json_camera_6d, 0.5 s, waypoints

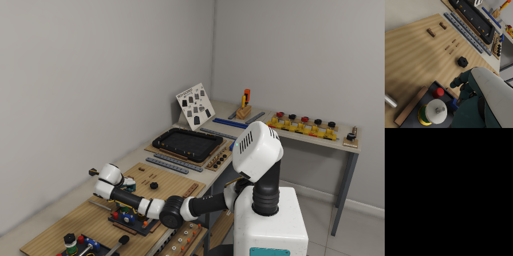R -318 321 1374, -2 91 41, 34 -39 86, 60, tips 15 -4 124, 15 97 125, 6 43 75, -10 40 66, -22 39 59. Base. Camera 1773, 2 -91 -42
{"arm": {"position": [-0.318, 0.321, 1.374], "rotation": [-0.942, -0.154, 0.299, 0.336, -0.386, 0.859], "gripper": 0.060, "thumb": [0.015, -0.004, 0.124], "index": [0.015, 0.097, 0.125], "middle": [0.006, 0.043, 0.075], "ring": [-0.010, 0.040, 0.066], "little": [-0.022, 0.039, 0.059]}, "base": [0.000, 0.000, 0.000]}

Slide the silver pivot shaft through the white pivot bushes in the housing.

{"arm": {"position": [-0.307, 0.307, 1.383], "rotation": [-0.882, -0.207, 0.423, 0.470, -0.357, 0.807], "gripper": 0.029, "thumb": [0.016, 0.015, 0.107], "index": [0.017, 0.074, 0.107], "middle": [0.006, 0.043, 0.075], "ring": [-0.010, 0.040, 0.066], "little": [-0.021, 0.039, 0.059]}, "base": [0.000, 0.000, 0.000]}
